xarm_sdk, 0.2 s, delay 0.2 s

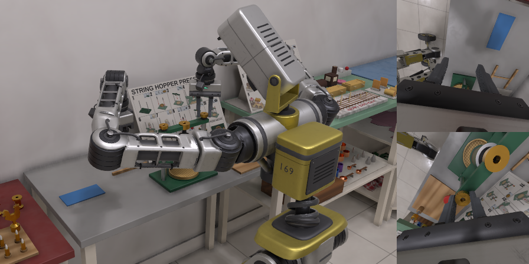R 418 -47 234, 0 0 -100, 65 76 0, 29. L 385 331 231, 0 0 -100, 100 -6 0, 59. Base. Camera -700 970 854, 68 -60 -42, -65 -76 3
right.set_servo_cartesian([418.0, -47.4, 234.0, -179.8, 0.2, 139.5])
right.set_gripper_position(223)
left.set_servo_cartesian([384.5, 331.3, 231.5, 180.0, -0.1, 86.6])
left.set_gripper_position(454)
base.move(0.0, 0.0, 0.0)

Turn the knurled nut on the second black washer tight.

right.set_servo_cartesian([417.9, -46.3, 234.1, -179.8, 0.2, 90.2])
right.set_gripper_position(2)
left.set_servo_cartesian([384.4, 331.8, 231.1, 180.1, -0.1, 86.7])
